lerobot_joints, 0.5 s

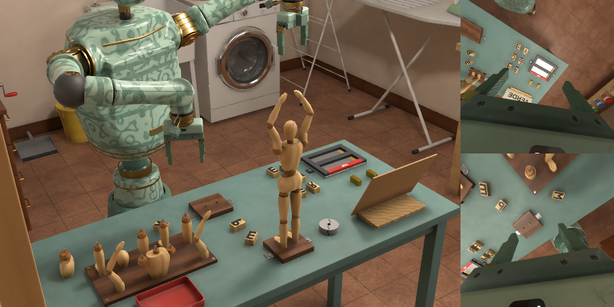R joints 107 35 -108 105 -110 92 -94, 455 -144 222, 0 1 -100, -70 -71 0, 82. L joints 137 56 -112 91 158 -128 79, 462 355 429, 0 0 -100, 0 100 0, 110. Torso joints 364. Base. Camera 1588 -1140 1049, -61 63 -48, 74 67 -4
{"right_j1.pos": 107.5, "right_j2.pos": 34.8, "right_j3.pos": -107.5, "right_j4.pos": 105.5, "right_j5.pos": -110.5, "right_j6.pos": 91.7, "right_j7.pos": -94.1, "right_grip.pos": 75, "left_j1.pos": 136.7, "left_j2.pos": 55.7, "left_j3.pos": -112.1, "left_j4.pos": 90.8, "left_j5.pos": 157.9, "left_j6.pos": -127.9, "left_j7.pos": 78.9, "left_grip.pos": 100, "t1.pos": 363.9, "forward.pos": 0.0, "left.pos": 0.0, "turn_left.pos": 0.0}

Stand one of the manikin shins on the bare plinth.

{"right_j1.pos": 104.2, "right_j2.pos": 40.7, "right_j3.pos": -108.5, "right_j4.pos": 102.2, "right_j5.pos": -113.5, "right_j6.pos": 90.5, "right_j7.pos": -80.4, "right_grip.pos": 63, "left_j1.pos": 136.7, "left_j2.pos": 55.7, "left_j3.pos": -112.1, "left_j4.pos": 90.8, "left_j5.pos": 157.9, "left_j6.pos": -127.9, "left_j7.pos": 78.9, "left_grip.pos": 100, "t1.pos": 363.9, "forward.pos": -0.1, "left.pos": -0.1, "turn_left.pos": 0.0}
